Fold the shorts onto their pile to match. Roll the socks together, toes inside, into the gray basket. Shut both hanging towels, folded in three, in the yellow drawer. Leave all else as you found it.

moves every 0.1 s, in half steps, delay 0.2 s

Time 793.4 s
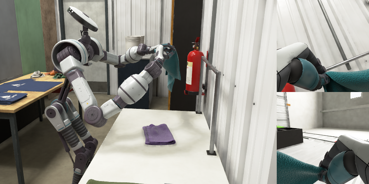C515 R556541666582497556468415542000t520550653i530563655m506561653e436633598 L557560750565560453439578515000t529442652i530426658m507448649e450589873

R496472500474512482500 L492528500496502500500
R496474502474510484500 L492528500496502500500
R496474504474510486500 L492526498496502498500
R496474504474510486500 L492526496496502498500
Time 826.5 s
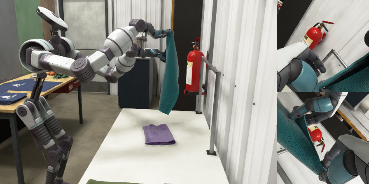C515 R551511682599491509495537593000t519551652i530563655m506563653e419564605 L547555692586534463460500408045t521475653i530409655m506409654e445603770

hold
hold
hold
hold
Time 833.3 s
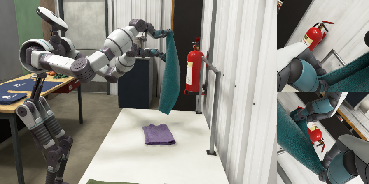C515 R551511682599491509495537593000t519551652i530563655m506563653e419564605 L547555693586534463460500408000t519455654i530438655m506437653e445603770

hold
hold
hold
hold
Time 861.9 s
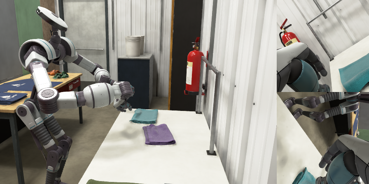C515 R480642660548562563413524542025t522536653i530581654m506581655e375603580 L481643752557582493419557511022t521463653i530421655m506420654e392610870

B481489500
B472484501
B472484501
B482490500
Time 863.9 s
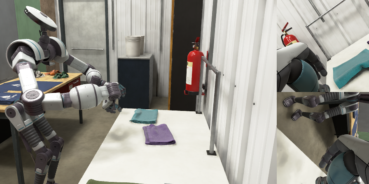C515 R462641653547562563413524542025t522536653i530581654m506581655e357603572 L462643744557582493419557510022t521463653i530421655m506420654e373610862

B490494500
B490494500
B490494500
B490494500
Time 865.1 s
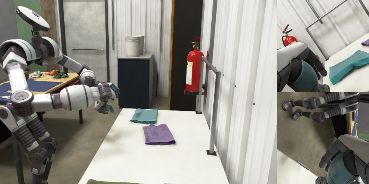C515 R450642648547562563413524542025t522536653i530581654m506581655e345603567 L450643740557582493419557510022t521463653i530421655m506420654e360610857

B494497500
B495497500
B495497500
B496498500
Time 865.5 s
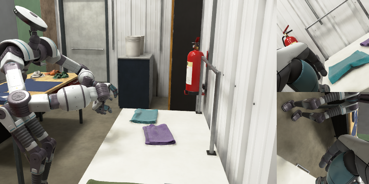C515 R447641647547561563413524542025t522536653i530581654m506581655e342603566 L447643738557582493419557510022t521463653i530421655m506420654e357610856

B497498500
B498499500
hold
hold
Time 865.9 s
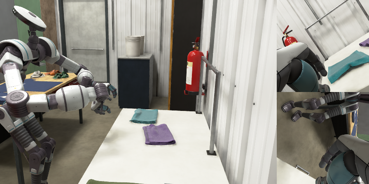C515 R445641646547562563413524542025t522536653i530581654m506581655e340603565 L445643737557582493419557510022t521463653i530421655m506420654e356610855

hold
hold
hold
hold
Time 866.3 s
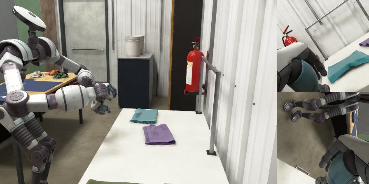C515 R445641646547562563413524542025t522536653i530581654m506581655e340603565 L445643738557582493419557510022t521463653i530421655m506420654e355610855

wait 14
L494510494500500496500t500503500i500497500m500497500
L490522488498502490500t500505500i500495500m500495500
L484532484498502486500
L484532482498502484500
L484536480496502484500
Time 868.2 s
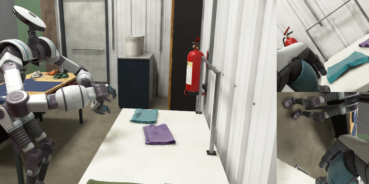C515 R445642646547562563413524542025t522536653i530581654m506581655e340603565 L444646736560580492421561511029t521467653i530417655m506417654e354612855

L484538480496502484500
L484540478498502482500e484534484
L484542476498504482500
L484544476496504480500
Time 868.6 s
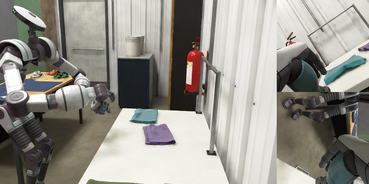C515 R445641646547562563413524542025t522536653i530581654m506581655e340603565 L441652732568572490428569510032t521468653i530416655m506415654e350620852

L485546474496502480500
L485546472496502480500
L487544472496502480500
L489546472496504480500e491536470
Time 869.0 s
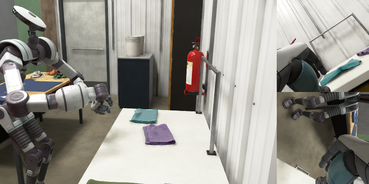C515 R445641646547562563413524542025t522536653i530581654m506581655e340603565 L438661727578562487439579510032t521468653i530416655m506415654e346627847

L491546472496504480500e497534466
L493544472496502480500
L491542470496502482500
L493540470496502482500
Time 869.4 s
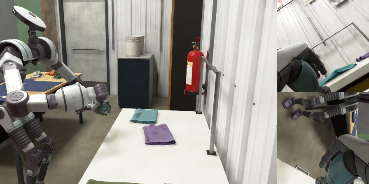C515 R445641646547562563413524542025t522536653i530581654m506581655e340603565 L436669721585550484451587509032t521468653i530416655m506415654e344635841

L495538472496502484500
L497538472496502484500
L501534472496500484500
L503532474498500486500e511524458
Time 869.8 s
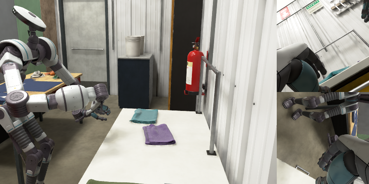C515 R445641646547562563413524542025t522536653i530581654m506581655e340603565 L435677715590539481462592507032t521468653i530416655m506415654e343643833

L505530474498500486500
L509528474498502488500
L508528476498502488500
L510524478498500490500
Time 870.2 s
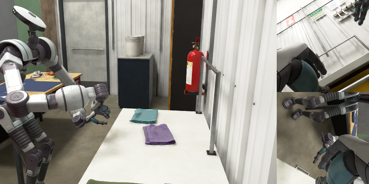C515 R445641646547562563413524542025t522536653i530581654m506581655e340603565 L435683709594528481472596506032t521468653i530416655m506415654e344648824

L510524478498500490500
L512520480498500492500
L512518482498500492500
L510514484498500492500
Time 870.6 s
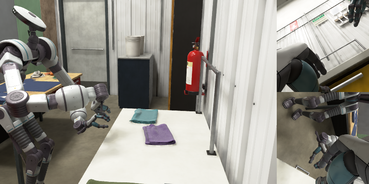C515 R445641646547562563413524542025t522536653i530581654m506581655e340603565 L438687705596521480480598504032t521468653i530416655m506415654e346652816

L510514484498500494500
L510512486498500496500
L510510488498500496500
L506506492
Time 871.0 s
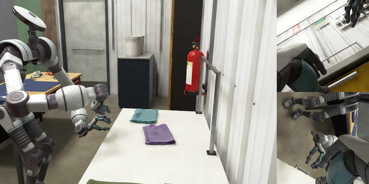C515 R445641646547562563413524542025t522536653i530581654m506581655e340603565 L440690701597515479485599503032t521468653i530416655m506415654e347654809

hold
hold
hold
L508500498
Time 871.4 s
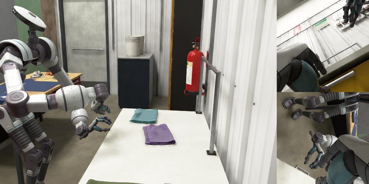C515 R445641646547562563413524542025t522536653i530581654m506581655e340603565 L441691700597514479486599502032t521468653i530416655m506415654e348655806

L518502496500500498500
L528502495
L532504493500498498500
L534502493500498498500
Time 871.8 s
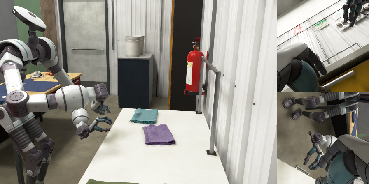C515 R445641646547562563413524542025t522536653i530581654m506581655e340603565 L442691699597513479487599502032t521468653i530416655m506415654e349655805

L532504491500498498500
L528504493500498498500
L524502494
L514500498500500498500
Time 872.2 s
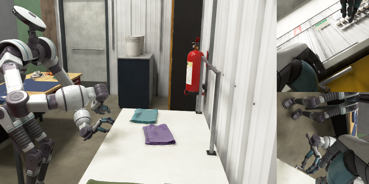C515 R445641646547562563413524542025t522536653i530581654m506581655e340603565 L450692698597511480489599502032t521468653i530416655m506415654e352655800

hold
L500500500500500500500
L500500500
hold
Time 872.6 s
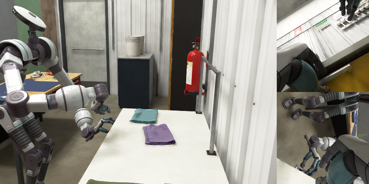C515 R445641646547562563413524542025t522536653i530581654m506581655e340603565 L452692697598510480490599502032t521468653i530416655m506416654e354655798

Lt500497500i500504500m500502500
Lt500495500i500505500m500504500
Li500505500
Lt500496500i500505500m500504500
Lt500497500i500505500m500504500
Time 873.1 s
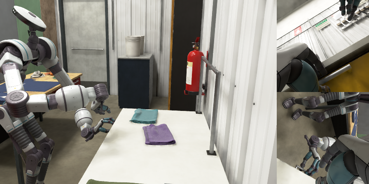C515 R445641646547562563413524542025t522536653i530581654m506581655e340603565 L452692697598510481490599502027t521466653i530419655m506418654e354656798

Lt500497500i500505500m500504500
Lt500497500i500506500m500504500
Lt500497500i500506500m500504500
Lt500496500i500506499m500504500
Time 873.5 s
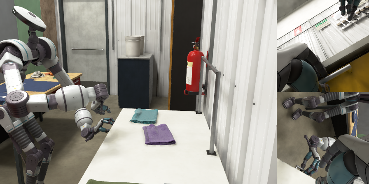C515 R445641646547562563413524542025t522536653i530581654m506581655e340603565 L452692697598510481490599502017t522461653i530425655m506423654e353656798

Lt500499500i500506499m500504500
Lt500501500i500501500m500504500
Lm500504500
Lm500504501
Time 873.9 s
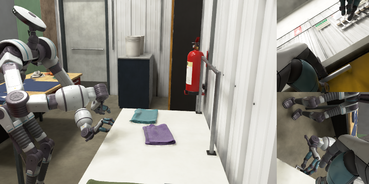C515 R445641646547562563413524542025t522536653i530581654m506581655e340603565 L452692697598510481490599502009t522459653i530431655m506428654e353656798

Lm500504500
Lt500499500i500502500m500500499
Lt501487497i499510497m500503498
Lt502475492i499517493m500507496
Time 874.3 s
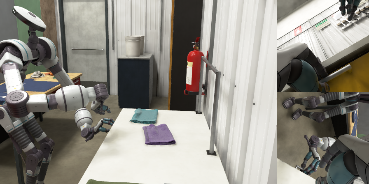C515 R445641646547562563413524542025t522536653i530581654m506581655e340603565 L452692697598510481490599502008t522460653i530431655m506432655e353656798

Lt503467487i499522490m501511495
hold
Lt503468487i496522490m501511495
hold
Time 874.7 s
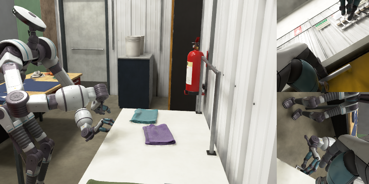C515 R445642646547562563413524542025t522536653i530581654m506581655e340603565 L453692697598510481490599502003t522457653i532433655m506433654e354655798

Lm500509496
hold
Lt503468486
Li490521490
hold
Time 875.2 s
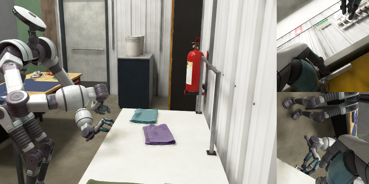C515 R445642646547562563413524542025t522536653i530581654m506581655e340603565 L453692698598510481490599501001t523456653i539435654m507435653e354655797

L488498498
L484496502t506471488i501521490
L476496504
L474496503
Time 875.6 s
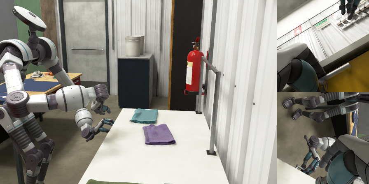C515 R445642646547562563413524542025t522536653i530581654m506581655e340603565 L453692697598511481490599502000t520454652i526434654m507435653e354656797

L470496503
L472496503e494498512
L470496503
L470496503
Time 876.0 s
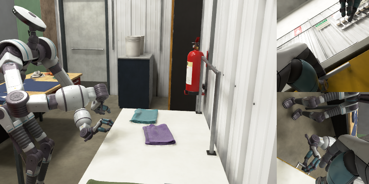C515 R445641646547562563413524542025t522536653i530581654m506581655e340603565 L449692698598511481489599502000t522453652i528436653m507438652e352656799

L466496503
L462496503
L462496503
L462496503
